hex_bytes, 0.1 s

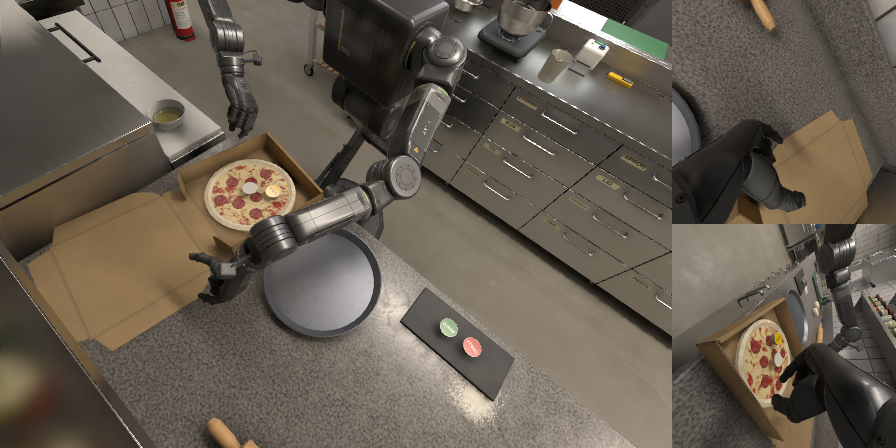R -197 643 671, -34 86 -38, 74 0 -67, 10, tips 15 29 124, 15 64 125, 6 44 75, -10 40 66, -21 39 60. L -214 670 251, -87 40 28, -14 -76 64, 54, tips 15 0 124, 15 -94 125, 6 -44 74, -10 -40 66, -21 -39 60. Base. Camera 765, 10 85 52, 99 -12 0

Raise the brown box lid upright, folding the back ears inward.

8517EF80F7FC80F801E5B8008008008008008008008008008008008008008008008008008008008008006F7800800800800800800800800800800800800800800800800800800
